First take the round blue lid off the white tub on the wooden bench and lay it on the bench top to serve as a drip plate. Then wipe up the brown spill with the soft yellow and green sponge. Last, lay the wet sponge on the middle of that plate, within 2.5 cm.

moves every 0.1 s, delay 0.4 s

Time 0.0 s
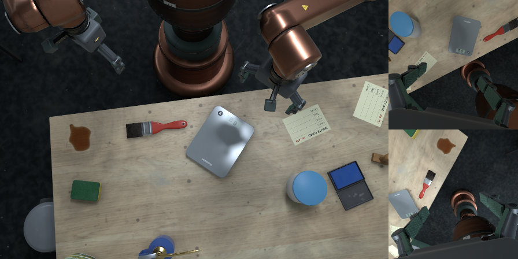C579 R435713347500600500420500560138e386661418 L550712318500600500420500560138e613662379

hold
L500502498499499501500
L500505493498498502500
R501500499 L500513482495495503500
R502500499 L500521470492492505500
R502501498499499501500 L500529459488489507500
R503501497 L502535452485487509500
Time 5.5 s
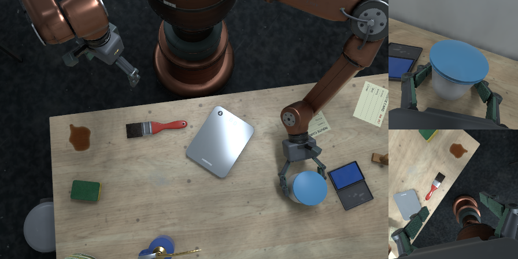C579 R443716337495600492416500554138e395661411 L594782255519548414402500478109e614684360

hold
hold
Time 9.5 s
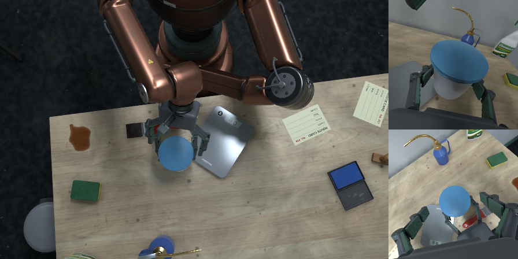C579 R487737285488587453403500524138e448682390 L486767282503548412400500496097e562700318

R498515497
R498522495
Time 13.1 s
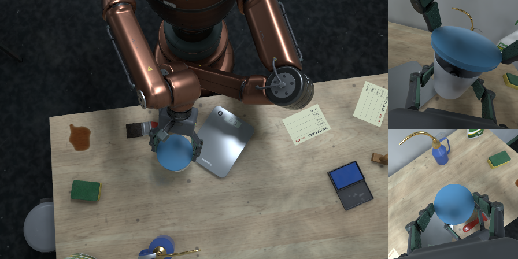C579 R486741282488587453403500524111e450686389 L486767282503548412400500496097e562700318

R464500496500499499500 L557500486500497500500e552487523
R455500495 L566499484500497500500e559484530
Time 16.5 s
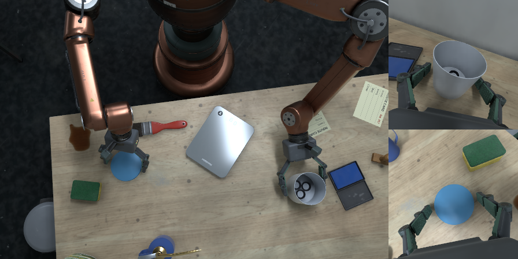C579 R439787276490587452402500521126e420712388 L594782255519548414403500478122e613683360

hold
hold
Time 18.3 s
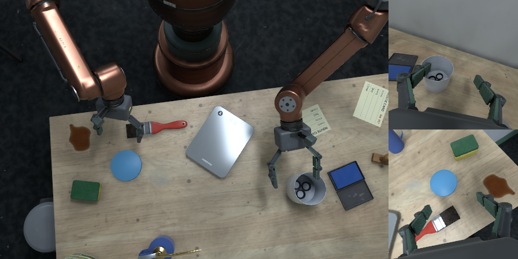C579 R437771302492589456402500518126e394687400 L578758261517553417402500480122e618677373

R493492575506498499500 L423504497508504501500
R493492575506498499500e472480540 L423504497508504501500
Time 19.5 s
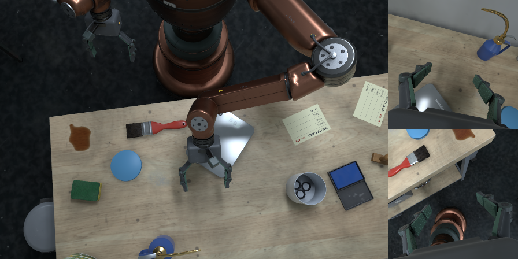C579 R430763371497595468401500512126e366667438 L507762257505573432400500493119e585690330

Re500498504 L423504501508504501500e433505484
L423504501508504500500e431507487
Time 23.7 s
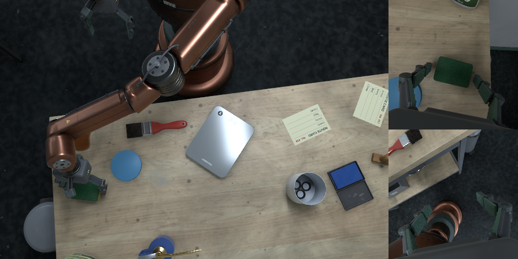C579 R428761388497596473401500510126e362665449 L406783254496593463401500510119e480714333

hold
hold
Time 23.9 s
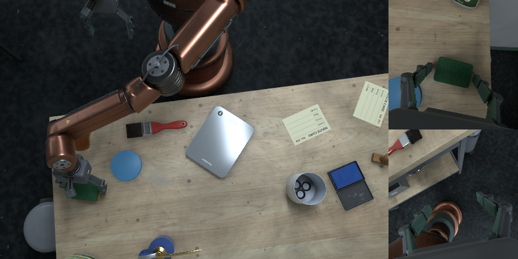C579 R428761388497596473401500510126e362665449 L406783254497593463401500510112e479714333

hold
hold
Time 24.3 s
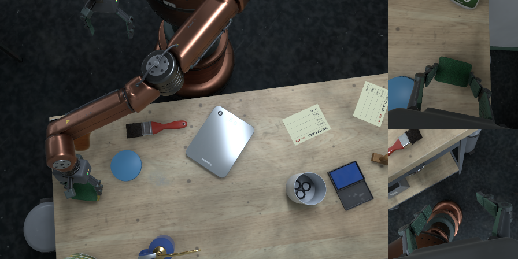C579 R428761388497596473401500510126e362665449 L406783254496593463401500510082e479714334

L500491503
L497481509
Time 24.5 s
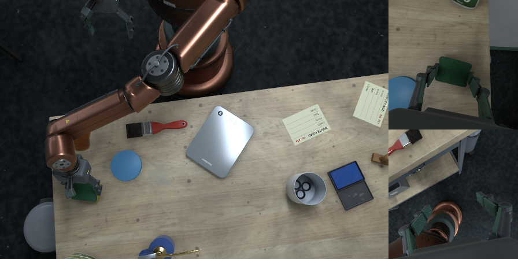C579 R428761388497596473401500510126e362665449 L406783254496593463401500510081e479714334

L494473518
L488473533
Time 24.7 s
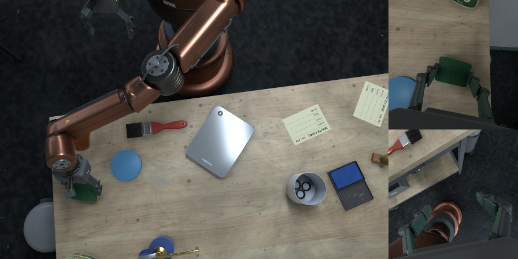C579 R428761388497596473401500510126e362665449 L406783254496593463401500510081e479713334

L484480546e515477491
L480492556
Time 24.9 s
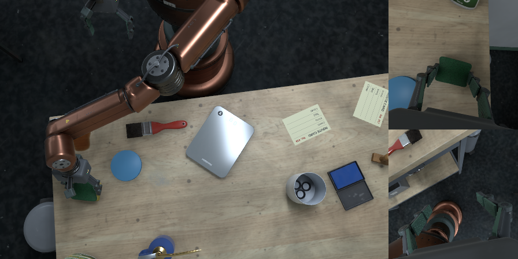C579 R428761388497596473401500510126e362665449 L406782255497593463401500510080e480713333

L479499561
L479503562
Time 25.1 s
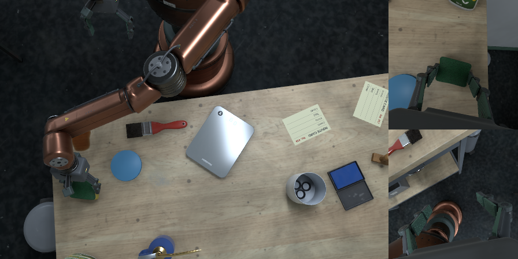C579 R428761388497596473401500510126e362665449 L405779256497593463401500510080e482711332

L479505560
L481504553
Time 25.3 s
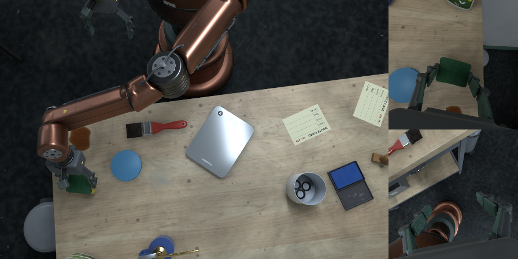C579 R428761388497596473401500510126e362665449 L403775263496593463401500510080e484707330

L484504545
L489502533
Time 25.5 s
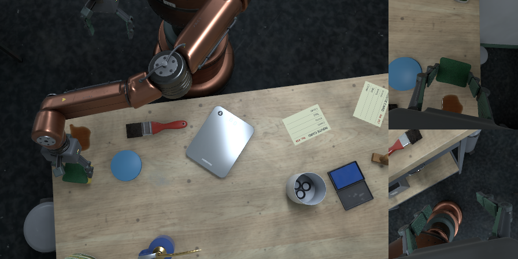C579 R428761388497596473401500510126e362665449 L400774272496593463401500510080e485705329

L493501522
L496501512
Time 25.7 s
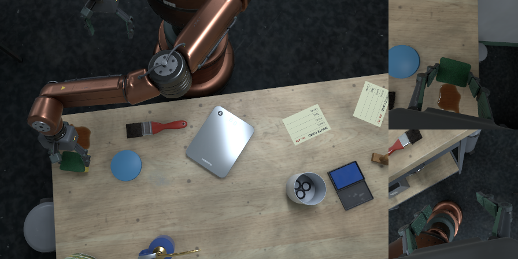C579 R428761388497596473401500510126e362665449 L396775283496593463401500510080e484704330

hold
hold
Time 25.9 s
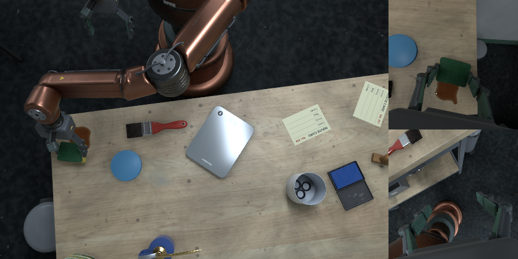C579 R428761388497596473401500510126e362665449 L393776289497593463401500510080e483704330

L500500501
hold
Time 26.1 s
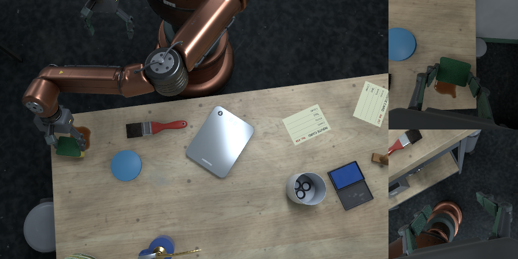C579 R428761388497596473401500510126e362665449 L392776293497593463401500510080e482705331

hold
L500505500e501500500
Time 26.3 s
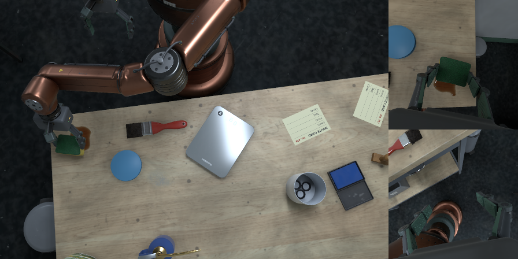C579 R428761388497596473401500510126e362665449 L391776294496593463401500510080e482705331

L500512500e500502501
L501520501
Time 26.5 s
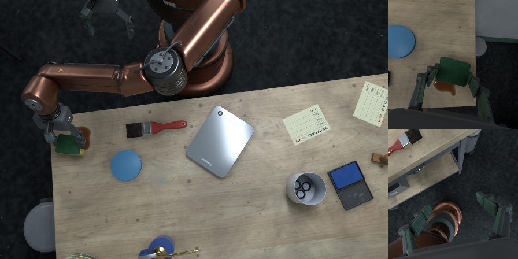C579 R428761388497596473401500510126e362665449 L391776294497593463401500510080e482705331

L500523504
L502519513
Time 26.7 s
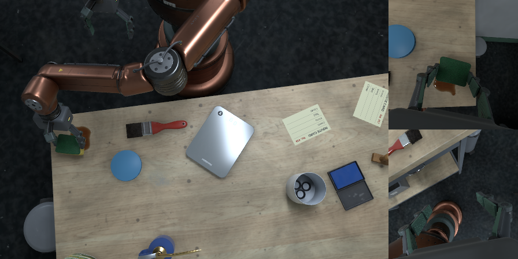C579 R428761388497596473401500510126e362665449 L391776294497593463401500510080e482705331

L503513524
L504506534
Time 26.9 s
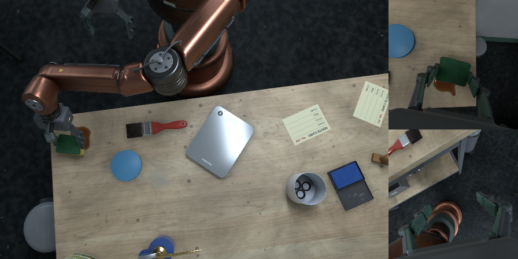C579 R428761388497596473401500510126e362665449 L391778294497593463401500510080e482705332

L507504539
L513503534
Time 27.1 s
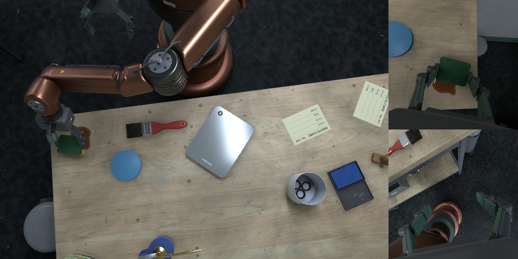C579 R428761388497596473401500510126e362665449 L391782295497593463401500510080e482707332

L519503522
L518502501501500500500
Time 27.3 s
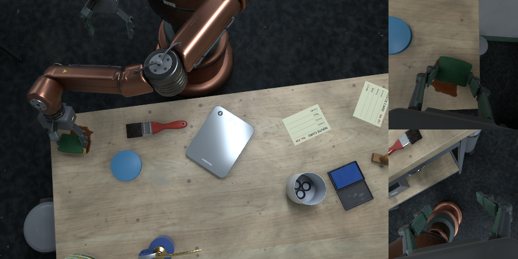C579 R428761388497596473401500510126e362665449 L392783298496593463401500510081e483707331

L514502482e512498492
L507502467e506501496
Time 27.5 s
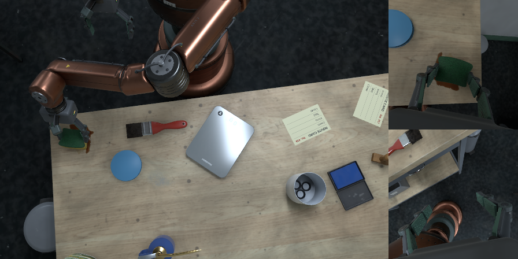C579 R428761388497596473401500510126e362665449 L393783304496593463401500510080e484707330

L503501460e501501499
L500499461e498502501
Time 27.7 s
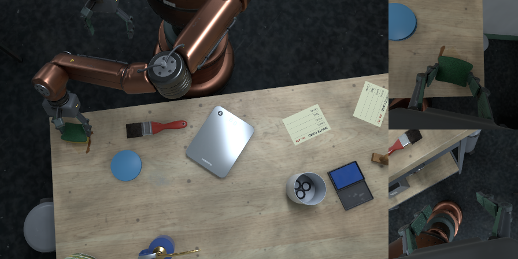C579 R428761388497596473401500510126e362665449 L394783307496593462401500510080e485707329

L500494467
L504481477
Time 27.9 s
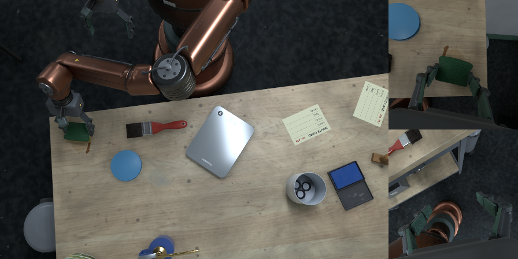C579 R428761388497596473401500510126e362665449 L397784305496593463401499511081e488706327

L511470484
L526467485
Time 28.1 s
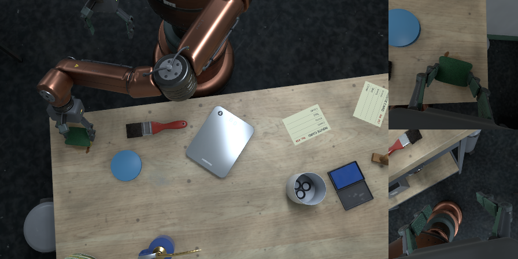C579 R428761388497596473401500510126e362665449 L397784301496593463401500510081e488706327

L542472483e542479480
L556483479e555484476
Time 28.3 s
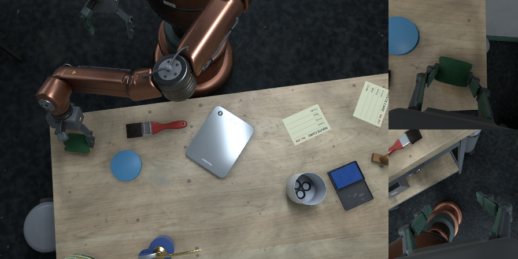C579 R428761388497596473401500510126e362665449 L397783295496593464401500510081e488706327

L564491476e562487476
L568497475e565490479
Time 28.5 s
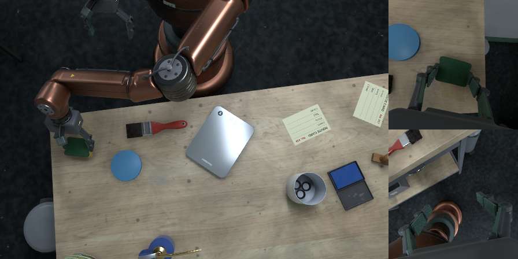C579 R428761388497596473401500510126e362665449 L399778292496593463401500510080e491703326

L568499476
L562499478
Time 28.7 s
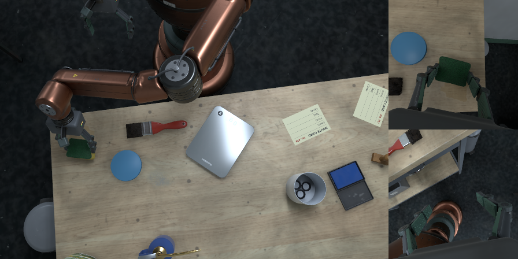C579 R428761388497596473401500510126e362665449 L403775290496593463401500510080e495702324

L554499481
L540500486
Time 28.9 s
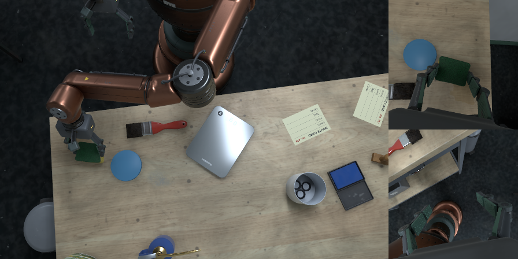C579 R428761388497596473401500510126e362665449 L413773286496593463401500510080e504699320

L527500490
L515500495
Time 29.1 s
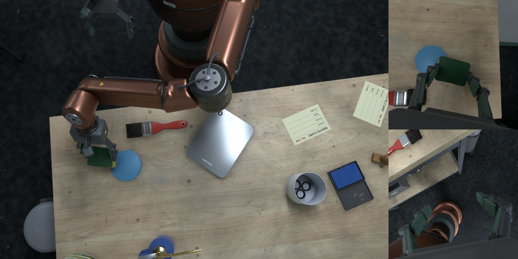C579 R428761388497596473401500510126e362665449 L423773282496593463401499510080e514698317

hold
hold
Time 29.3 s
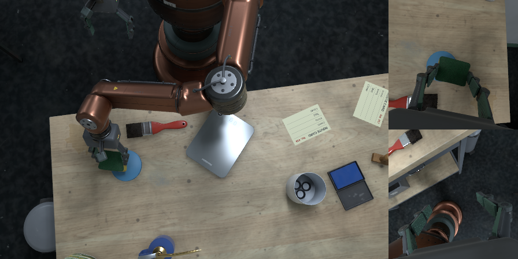C579 R428761388497596473401500510126e362665449 L432772279496593463401499511080e523697316

hold
hold
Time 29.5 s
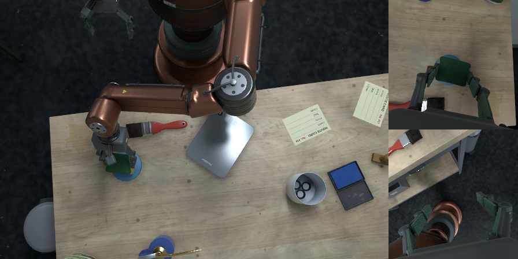C579 R428761388497596473401500510126e362665449 L438772277496593463401499510080e528697315

L500504500
L500509500
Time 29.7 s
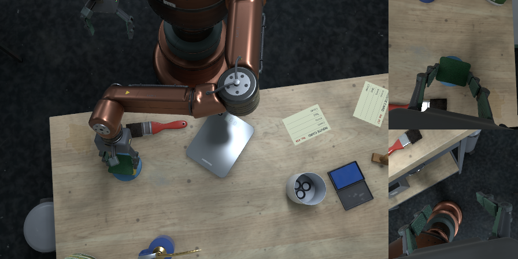C579 R428761388497596473401500510126e362665449 L439773277496593463401500510080e530697315

L500516500
L500519500e497508499
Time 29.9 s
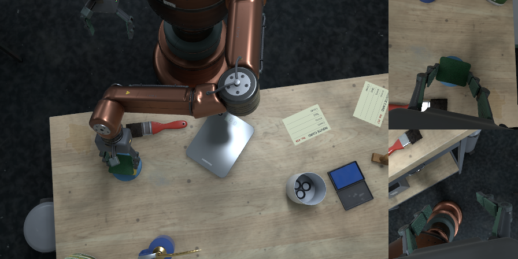C579 R428761388497596473401500510126e362665449 L439773277496593463401500510080e530697315

L500519500e499506500
L500516500
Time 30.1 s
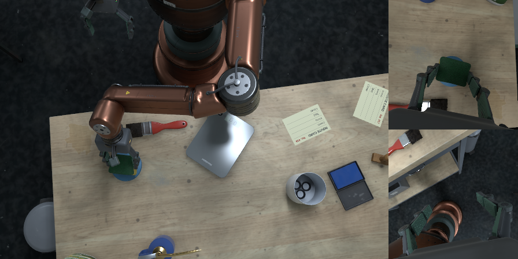C579 R428761388497596473401500510126e362665449 L439773277496593463401500510080e530697315

hold
L501506501500500500529
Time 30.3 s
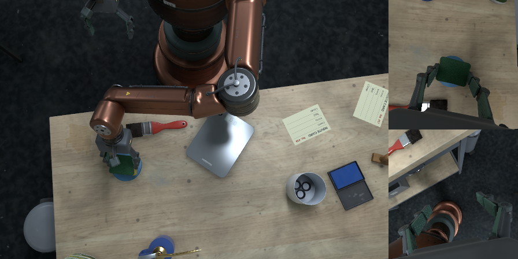C579 R428761388497596473401500510126e362665449 L439776277496593464401500510080e529699315

hold
hold
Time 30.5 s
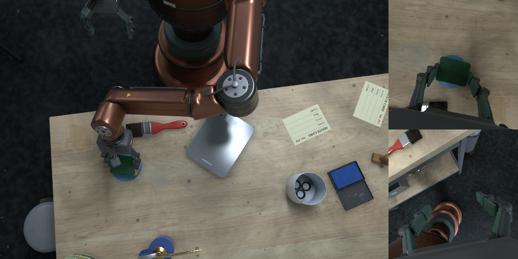C579 R428761388497596473401500510126e362665449 L439779276496593463401500510080e529700315

hold
hold
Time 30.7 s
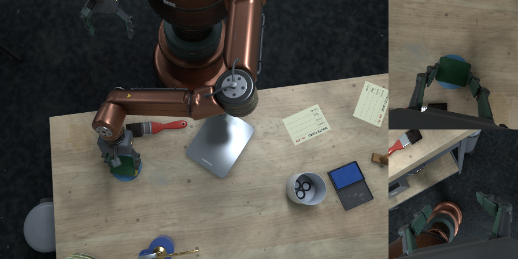C579 R428761388497596473401500510126e362664449 L439780276496593463401500510080e529700315

hold
hold
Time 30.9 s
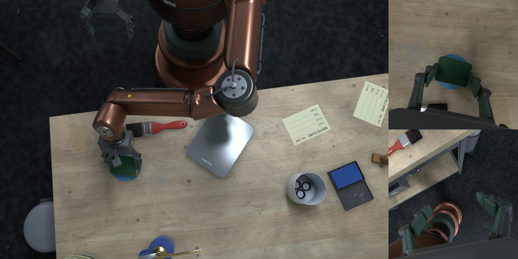C579 R428761388497596473401500510126e362664449 L439781277496593463401500510088e529700315

L500499500
hold
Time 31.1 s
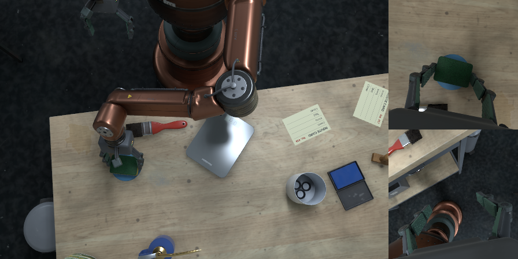C579 R428761388497596473401500510126e362664449 L439781277496593463401500510102e529701315

hold
hold
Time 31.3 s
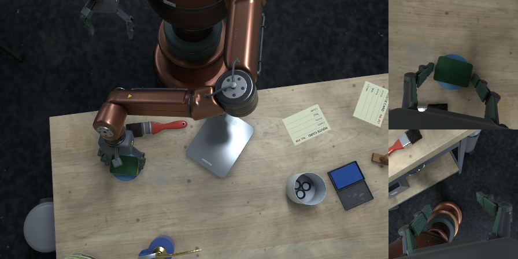C579 R428761388497596473401500510126e362664449 L439781277496593463401500510109e529701315

L500493501500500500529
L500485503
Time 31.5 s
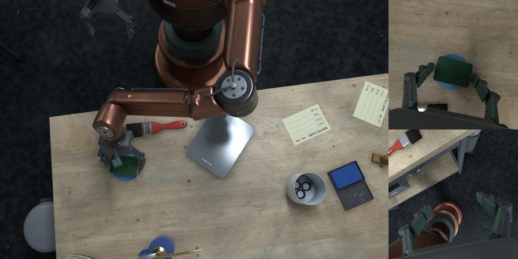C579 R428761388497596473401500510126e362664449 L439781277496593463401500510109e529701315

L501470507
L502456512
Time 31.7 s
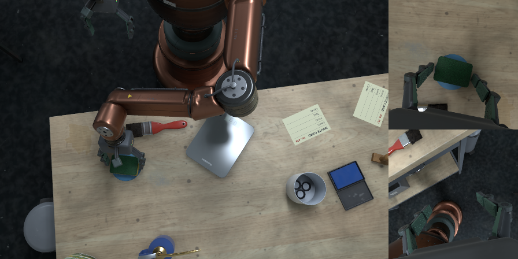C579 R428761388497596473401500510126e362664449 L439781277496593463401500510109e529701315

L504444519
L506438526e512465505
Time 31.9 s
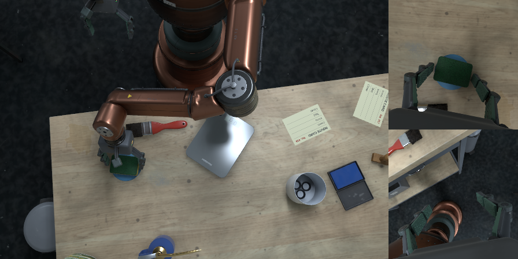C579 R428761388497596473401500510126e362664449 L439781277496593463401500510109e529700315

L507441529
L507448527
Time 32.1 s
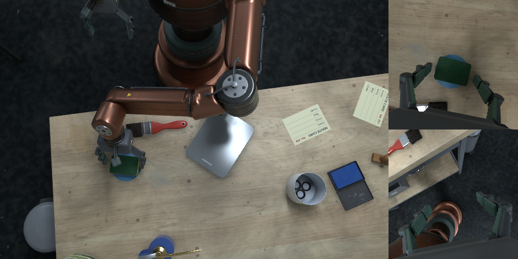C579 R428761388497596473401500510126e362664449 L439777277496593463401500510121e529699315

L506461521
L504473515
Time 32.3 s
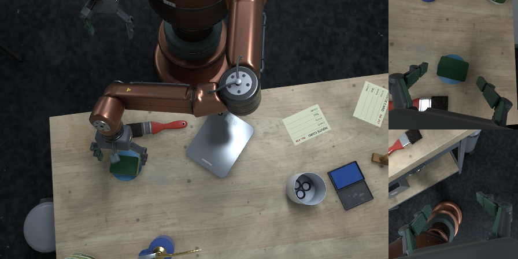C579 R428761388497596473401500510126e362664449 L440769279496593463401500510137e531695315

L503485509
hold
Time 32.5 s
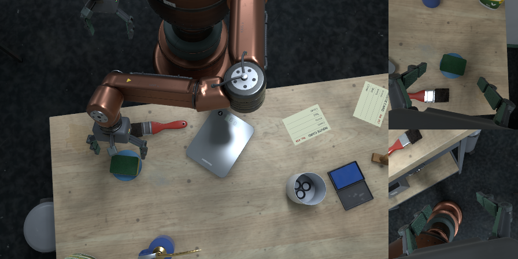C579 R428761388497596473401500510126e362665449 L441758285496593463401499510138e534687316

hold
hold
